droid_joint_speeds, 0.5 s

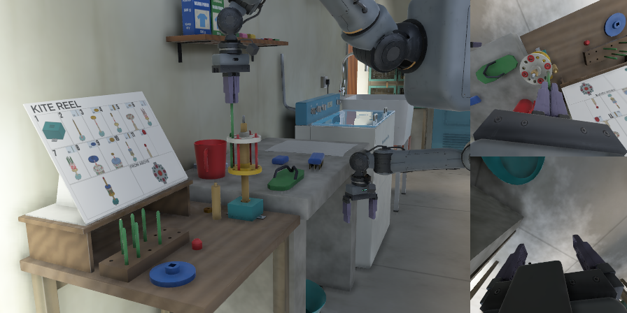R joints 9 -7 -40 76 -2 -87 42, 389 51 599, 0 0 -100, 0 -100 0, 94. L joints 19 133 -26 117 -69 34 120, 281 554 1053, -1 1 -100, -23 97 1, 6. Torso joints 337. Base. Camera -897 925 1147, 93 -30 -21, -31 -95 -3

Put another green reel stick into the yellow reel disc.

[0.00, 0.00, 0.00, 0.00, 0.00, 0.00, 0.00, 0.00, -0.02, -0.25, -0.22, 0.08, 0.15, -0.36, 0.09, 1.00, 0.000, 0.000, 0.000, 0.000]
